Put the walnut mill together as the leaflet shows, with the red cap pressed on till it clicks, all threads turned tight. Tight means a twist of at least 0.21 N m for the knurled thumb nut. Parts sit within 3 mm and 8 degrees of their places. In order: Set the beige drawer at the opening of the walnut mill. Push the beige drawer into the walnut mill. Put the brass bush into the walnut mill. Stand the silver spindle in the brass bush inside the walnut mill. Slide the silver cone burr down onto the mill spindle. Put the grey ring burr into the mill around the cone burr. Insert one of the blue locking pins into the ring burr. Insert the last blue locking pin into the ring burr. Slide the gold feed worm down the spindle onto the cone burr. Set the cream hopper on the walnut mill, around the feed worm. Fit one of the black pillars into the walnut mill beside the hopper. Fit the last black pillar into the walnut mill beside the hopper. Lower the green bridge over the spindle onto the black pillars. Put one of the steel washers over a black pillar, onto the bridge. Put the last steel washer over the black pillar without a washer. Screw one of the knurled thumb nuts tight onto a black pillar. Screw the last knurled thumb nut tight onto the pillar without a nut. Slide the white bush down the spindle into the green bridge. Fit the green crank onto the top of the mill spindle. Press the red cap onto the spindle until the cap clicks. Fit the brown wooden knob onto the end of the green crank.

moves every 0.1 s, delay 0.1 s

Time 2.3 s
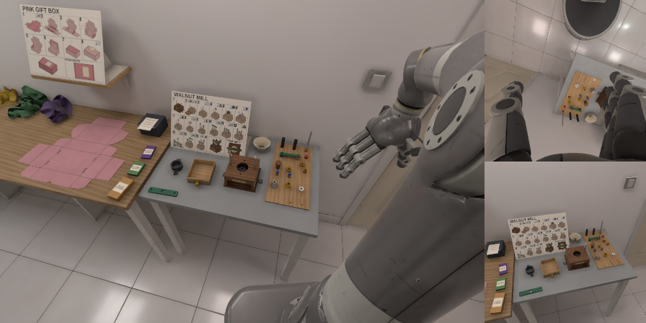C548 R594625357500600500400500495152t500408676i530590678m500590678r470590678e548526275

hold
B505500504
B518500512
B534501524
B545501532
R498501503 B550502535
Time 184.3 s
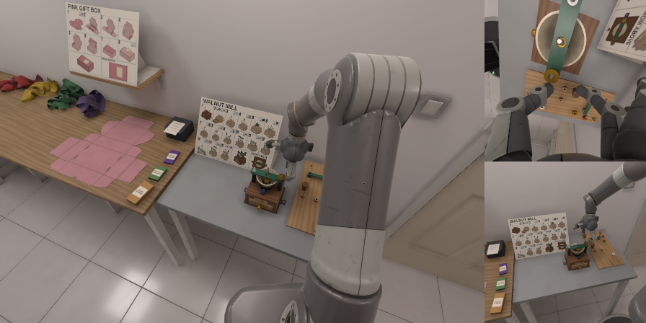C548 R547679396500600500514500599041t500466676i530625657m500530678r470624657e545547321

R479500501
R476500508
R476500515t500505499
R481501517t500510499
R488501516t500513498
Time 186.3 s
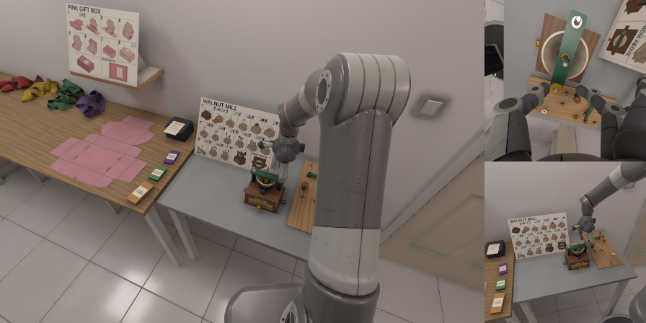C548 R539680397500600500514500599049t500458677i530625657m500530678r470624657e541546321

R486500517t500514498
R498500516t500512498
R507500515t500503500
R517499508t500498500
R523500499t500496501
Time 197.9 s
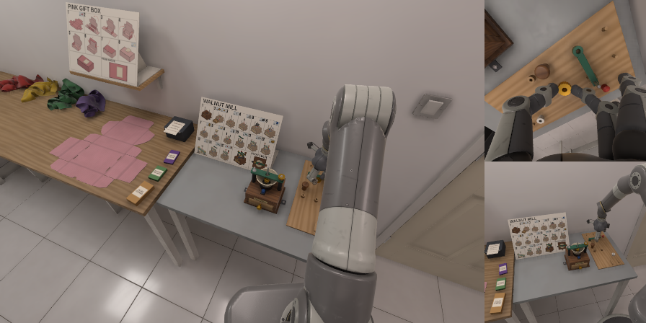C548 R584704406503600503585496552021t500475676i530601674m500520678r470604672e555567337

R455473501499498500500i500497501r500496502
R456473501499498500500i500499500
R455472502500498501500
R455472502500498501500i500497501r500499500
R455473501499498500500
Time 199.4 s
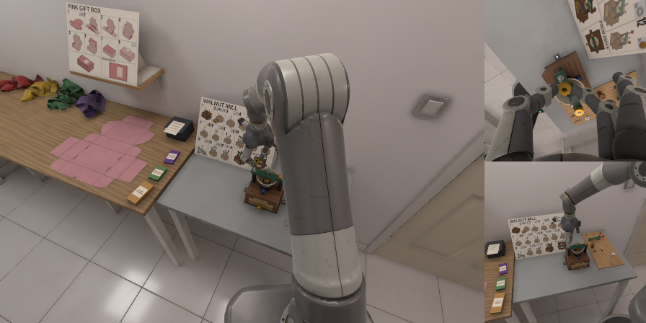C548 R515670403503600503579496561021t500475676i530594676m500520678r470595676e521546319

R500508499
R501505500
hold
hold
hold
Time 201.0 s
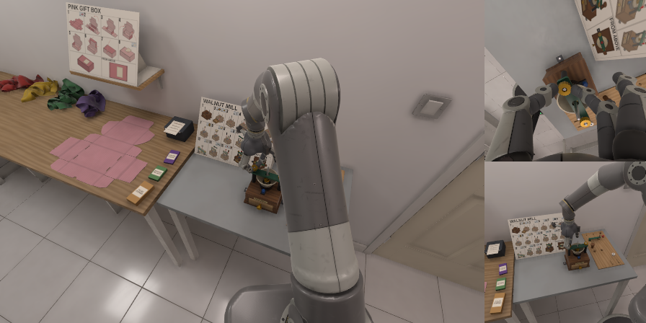C548 R514679402502600501580497560021t500475676i530594676m500520678r470595676e521550323

R504501515499492501500t500505498m500493498
R506501529498484502500t500501500m500499500
R503501533499482502500t500501500m500504501
R501502524500482500500t500502499m500508501
R500500512501481500500t500500499m500507501
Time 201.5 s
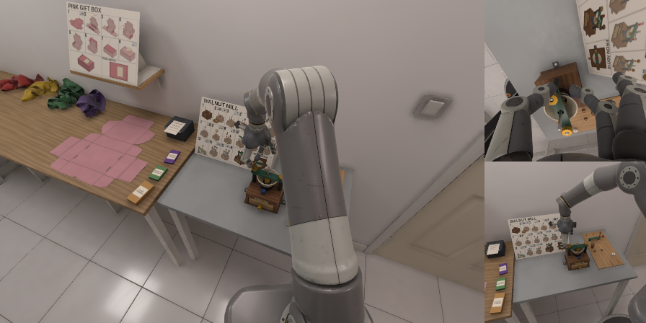C548 R514679412500600499565501576024t500472677i530594676m500519678r470595676e523555329

R501499506501481500500t500494499i500509496m500510500r500509496
R508500500500482500500t500495500i500519490r500516492
R512501494500482500500i500520489r500517491
R515500487500482500500i500516489r500516489
R514501483499482500500t500493501i500510492r500514489
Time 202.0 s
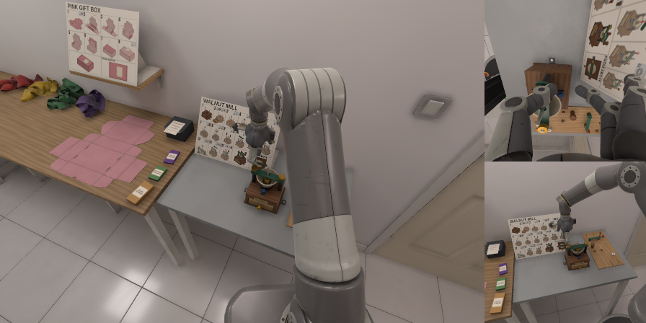C548 R517679414500600501534499594031t500475674i530613667m500530678r470611668e528556331

R512503483499485500500t500488503i500508493r500511491
R507503486499488500500t500486503i500507494r500507494
R500501488500493500500t500486503r500504497
R494500490500498500500
R486500495t500501500
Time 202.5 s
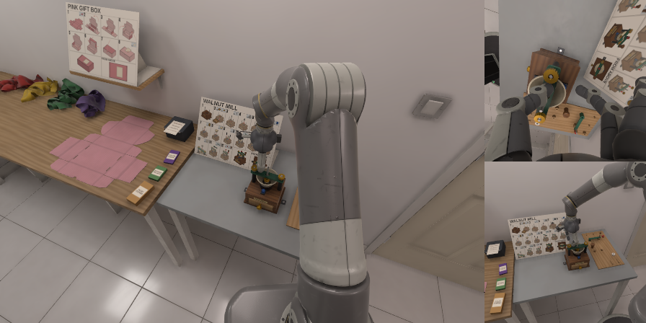C548 R520679407500600500513500599043t500464676i530624658m500530678r470624657e532552328

R480500502i500501499
R478500507t500505499
R477500513t500508499
R481500517t500512498
R488500516t500514497
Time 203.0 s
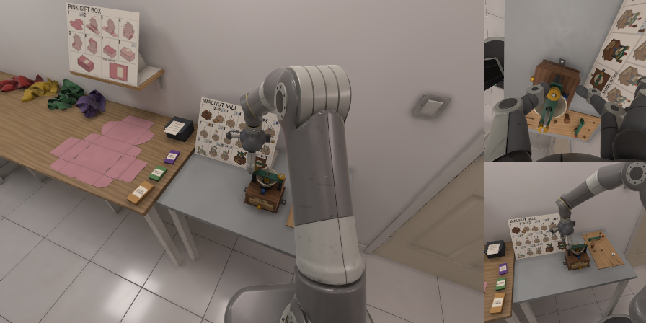C548 R510679409500600499513501599047t500459677i530625657m500530678r470625657e528554329

R498500513t500512497
R506500510t500504499
R515500504t500498501
R521500498
R523500492t500495501
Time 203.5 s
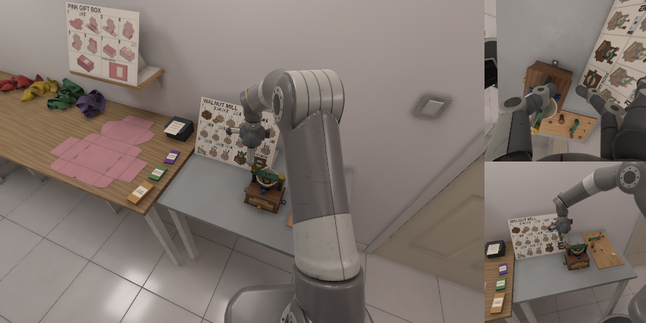C548 R511679414500600500513500599034t500473674i530625657m500530678r470625657e527558332

R524501485t500492502e514491493
R520502483t500487503
R513502484t500484504
R503502486t500485503
R494500489t500492502
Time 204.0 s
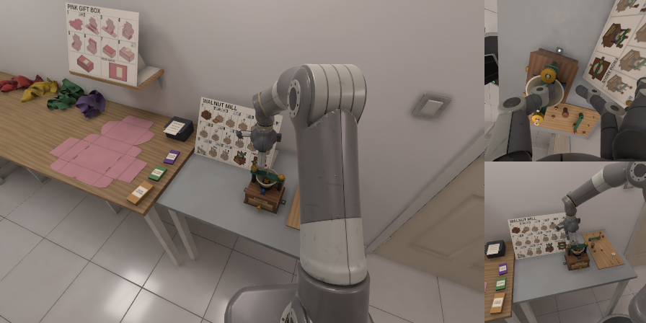C548 R521679408500600500513500599040t500467676i530625657m500530678r470625657e533553329

R486500495t500501500
R480500502t500504499
R478500508t500505499
R477499514t500508499
R482500517t500512498
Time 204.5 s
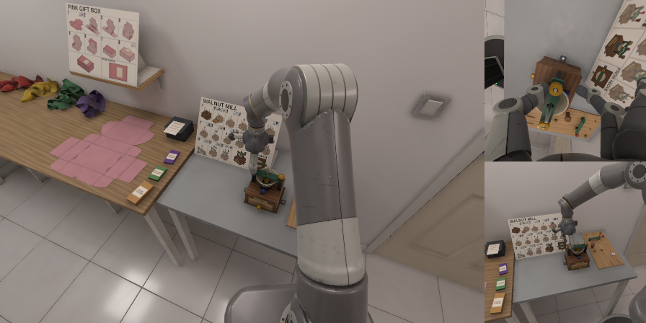C548 R512679408500600499513501599049t500458677i530625657m500530678r470625657e529553329

R489500516t500514498
R499500513t500512497
R506499510t500504499
R514500504t500499500
R520500498t500496501
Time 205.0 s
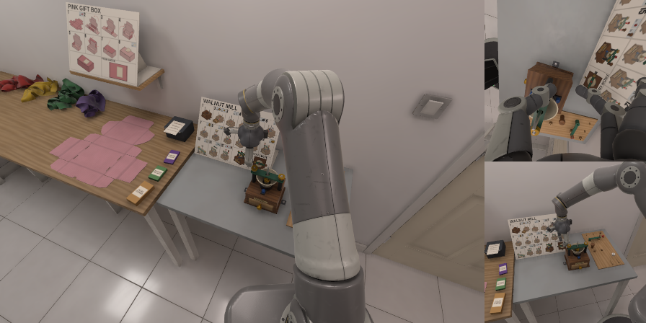C548 R510679414500600500513500599035t500471675i530625657m500530678r470625657e527558332

R523500492
R524501485t500492502
R520502483t500488503
R512502484t500485504
R502501486t500486503
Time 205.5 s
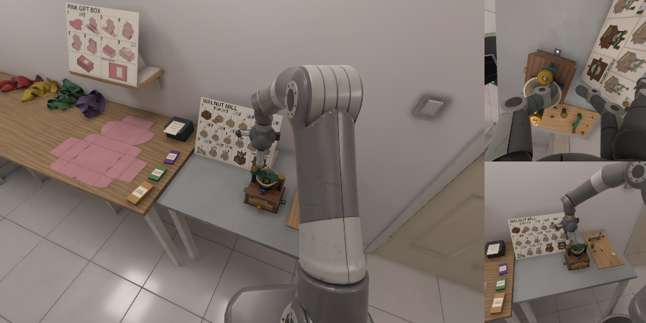C548 R520679410500600500514500599035t500472675i530625657m500530678r470625657e532554329

R494500489t500494501
R486500495t500501500
R480500502t500504499
R478501508
R477500514t500507499
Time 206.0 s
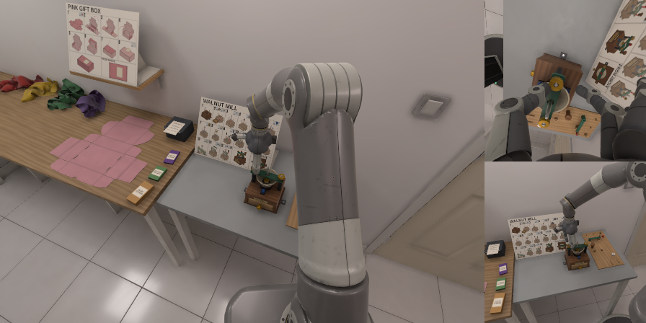C548 R515679406500600499513501599047t500460677i530625657m500530678r470625657e530552328

R481500517t500512498
R488499516t500514498
R498500513t500512498
R506500510t500504499
R514500504t500499500
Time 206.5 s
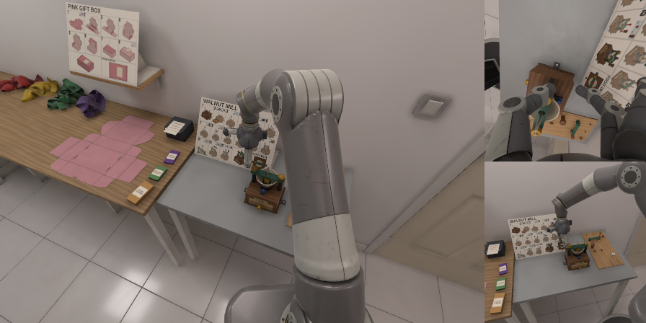C548 R508679413500600500513500599036t500471675i530625657m500530678r470625657e526557332

R521499499t500497501
R523500492t500495501
R523501485t500492502
R519502483t500488503
R513502485t500485504
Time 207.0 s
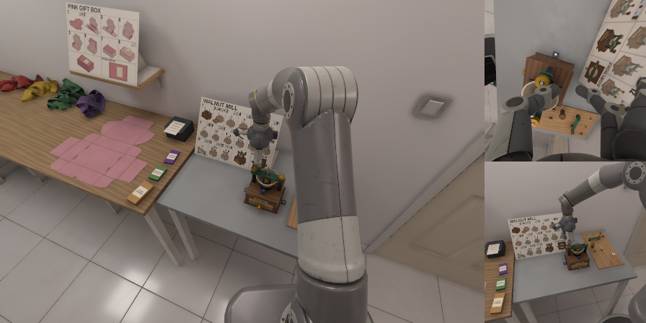C548 R519679411500600500514500599030t500477673i530625657m500530678r470625657e531555330

R506501491t500485503
Rt500493501
Rt500501500
Rt500504499
R499500499
R497500495
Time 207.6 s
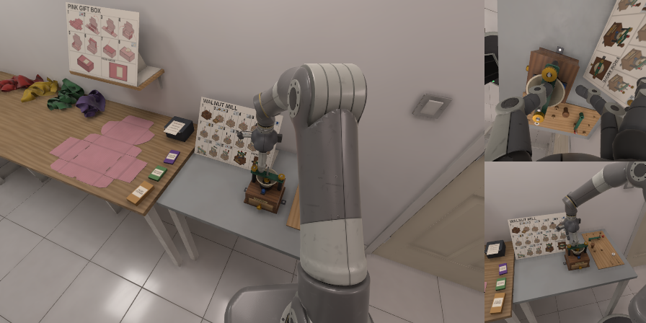C548 R521679408500600500513500599042t500464676i530625657m500530678r470625657e533553328

R493500492t500502500
R485500495
R479500502
R477500509
R476501515
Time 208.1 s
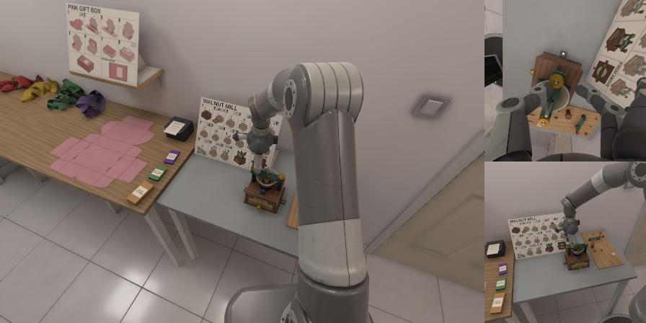C548 R516679406500600499513501599044t500462677i530625657m500530678r470625657e530553328

R481501517t500511498
R488500516t500513498
R498500513t500512498
R505500510t500505499
R514500505t500499500
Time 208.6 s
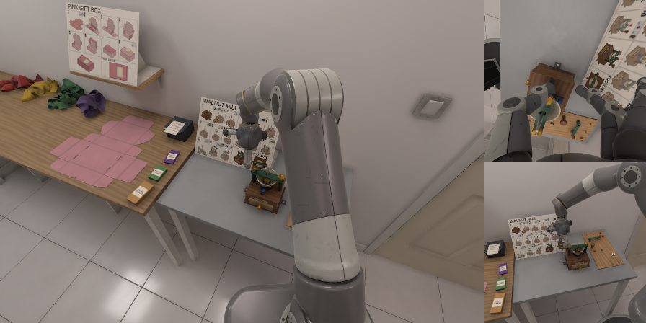C548 R508679413500600500513500599038t500469676i530625657m500530678r470625657e526557332

R521499499
R523500492t500496501
R523501485t500493502
R520502483t500488503
R513502484t500485504
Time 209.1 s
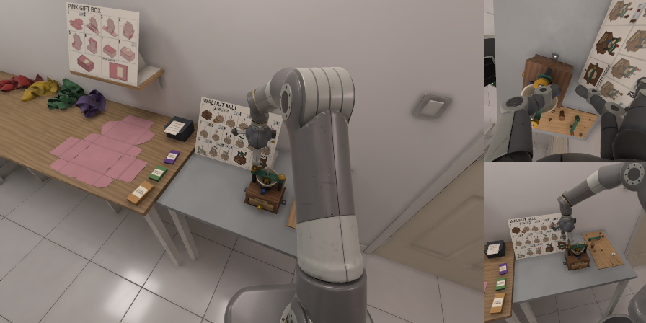C548 R518679412500600501514499599029t500477673i530625657m500530678r470625657e531555330

R502501486t500486503
R494500489t500494501
R486500495t500501499
R480500502t500504499
R478500508
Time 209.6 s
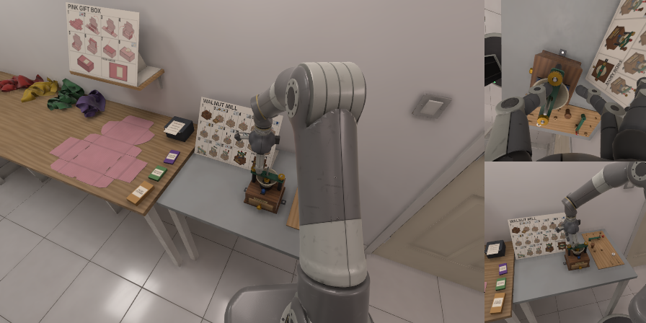C548 R518679406500600500513500599043t500463677i530625657m500530678r470625657e531552327

R477500514t500507499
R481501517t500512498
R488501516t500514498
R498500513t500512498
R506499510t500504499
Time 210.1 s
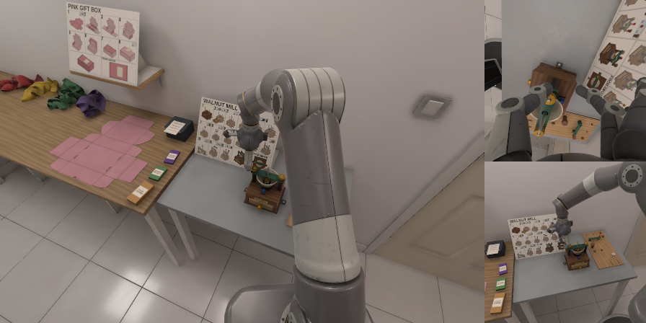C548 R508680411500600499513501599040t500467676i530625657m500530678r470625657e526556331

R514500504t500498500
R520500499
R523500492t500496501
R524500486t500493502
R520501484499497500500t500488503
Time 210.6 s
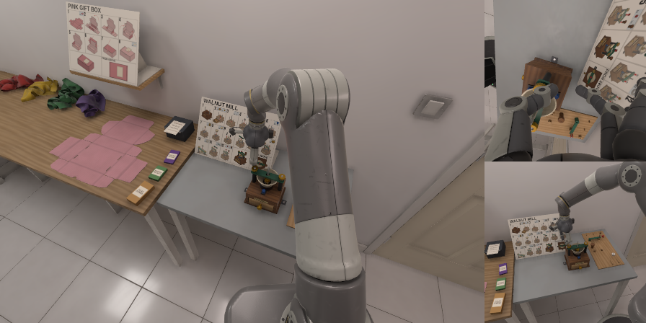C548 R515679413500600500514500599030t500476673i530625657m500530678r470625657e530556331

R513502485499493500500t500485504
R502501486500488500500t500486503
R493500486500483499500t500495501
R482500491500482499500t500502500
R475500496500482500500t500504499
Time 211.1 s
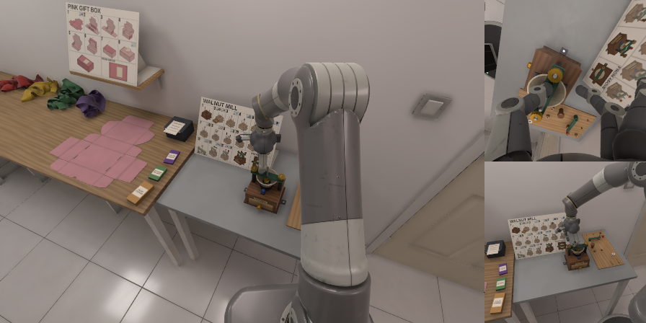C548 R519679406500600500496500600044t500463677i530625657m500530678r470625657e533552327

R484502494502482500500
R496504489503483501500t500503499
R502502491502490501500t500504499
R502500497501497501500t500502500
Rt500501500
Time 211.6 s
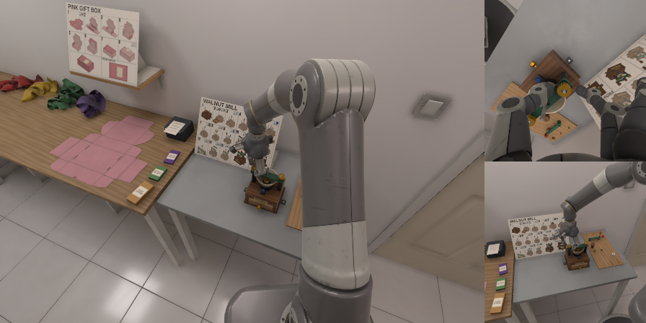C548 R513680402499600503467497594040t500467676i530625657m500530678r470625657e533550325

hold
R500500500t500504500m500496500
Rt500512500m500488500
hold
Rt500502500m500499500
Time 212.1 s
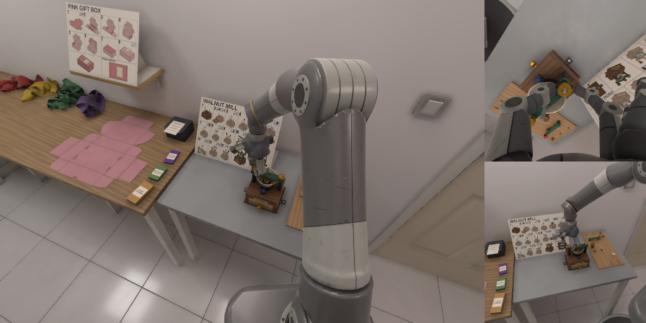C548 R513681402499600503467496594027t500473676i530625657m500524678r470625657e534550325

Rt500504498i500497503m500493497r500497502
Rt500513494i500493506m500480491r500493506
Rt500521491i500493506m500469485r500493506
Rt500521491i500492506m500470486r500492506
R500499500500501500500t500522491i500492506m500469486r500492506
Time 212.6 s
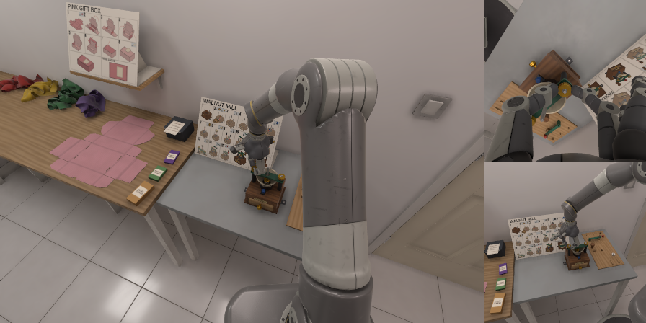C548 R513681402499600503467496594020t500476675i530619662m500520677r470618662e534550325

R500499500500508500500i500492506r500492506
R500499500500516500500i500492505r500492505
R500499500500519500500i500492505r500492505
R500499500500519500500i500492505r500492505
R500499500500519500500i500492505r500492505
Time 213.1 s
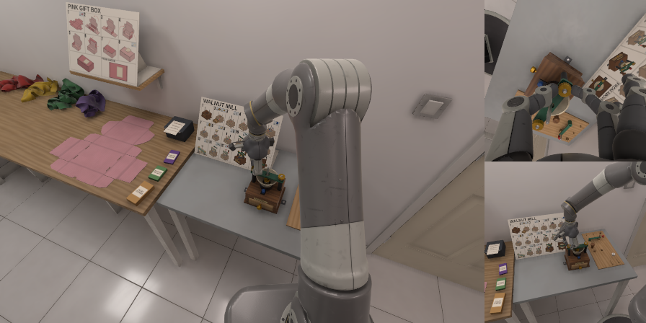C548 R513681402499600503489497599020t500476675i530607670m500520677r470606670e531550325

R500499500500519500500i500492504r500492504e496500499
R500499500500519500500
R500499500500519500500
R500499500500519500500i500496501r500497501
R500499500500519500500
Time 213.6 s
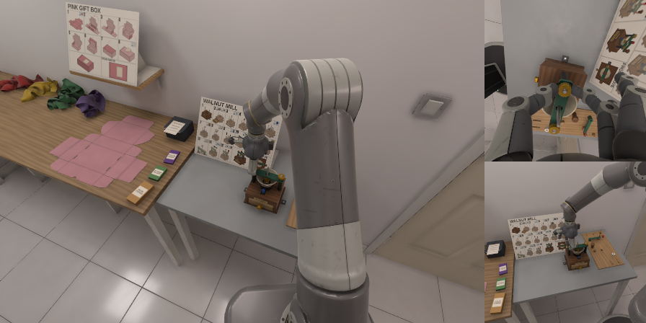C548 R513681402501600503525497597020t500476675i530597675m500520677r470597675e528550324

R500499500500519500500
R500499500500520500500
R500499500500520500500
R500499500500519500500
R500499500500519500500
